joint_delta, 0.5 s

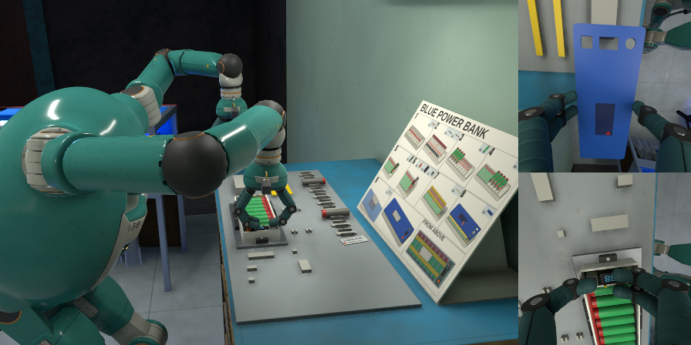R joints 115 60 -73 113 101 -90 -109, 447 -106 40, -5 0 -100, -99 -13 5, 18, tips 0 -18 129, 12 17 131, -12 17 130. L joints 124 119 -84 137 -70 90 -124, 328 356 89, 1 0 -100, -98 -19 -1, 76, tips 0 48 146, 12 -45 147, -12 -45 147. Torso joints 375. Base. Camera 512 -1047 481, -7 94 -32, 100 7 -2

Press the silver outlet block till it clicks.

R488497494500487509499501t500499502i500500500m500500501 L500498500498500501500485t500494500i500505500m500505500 B500500500
